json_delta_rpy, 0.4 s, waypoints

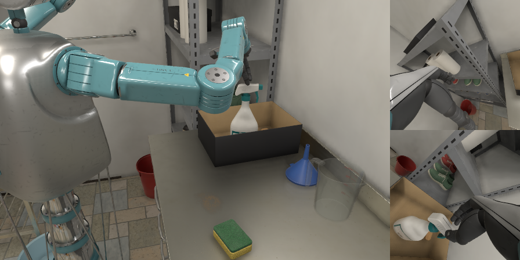R 555 -427 290, 14 -29 -95, 90 43 0, 24, tips 15 27 124, 19 66 125, 4 66 126. L 497 -23 573, 0 0 -100, -100 0 0, 96, tips 15 12 123, 21 -106 124, 4 -106 125. Camera -421 -840 640, 74 49 -46, 54 -84 -3

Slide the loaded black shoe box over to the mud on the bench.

{"right": {"position": {"x": -46.1, "y": -0.2, "z": 24.3}, "rotation": {"roll": 4.3, "pitch": 2.7, "yaw": 6.0}, "grip": 0.34, "thumb": {"thumb_x": -0.3, "thumb_y": -4.4, "thumb_z": 0.0}, "index": {"index_x": 1.0, "index_y": 4.2, "index_z": 0.0}, "middle": {"middle_x": 0.0, "middle_y": 5.0, "middle_z": 0.0}}, "left": {"position": {"x": -0.3, "y": 0.0, "z": 0.2}}}
